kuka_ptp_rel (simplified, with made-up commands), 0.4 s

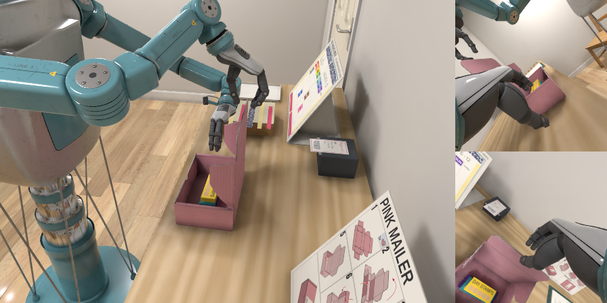R joints 88 3 -66 73 42 -93 59, 589 13 1111, -2 -1 -100, 100 -1 -2, 26, tips 15 26 124, 21 67 125, 4 67 125. L joints 48 36 -53 60 125 -71 -97, 489 157 877, -1 -50 -87, 1 87 -50, 80, tips 15 1 124, 21 -94 125, 4 -94 125. Torso joints 352. Base. Camera 666 -773 1489, -13 82 -56, 99 15 1

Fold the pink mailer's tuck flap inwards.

R: PTP_REL {A1 0.13, A2 -0.22, A3 -0.07, A4 -0.36, A5 -0.12, A6 0.06, A7 -0.14}
R: GRIP(26.3)
L: PTP_REL {A1 0.02, A2 -0.03, A3 0.01, A4 -0.08, A5 0.00, A6 -0.04, A7 -0.03}
L: GRIP(80.1)
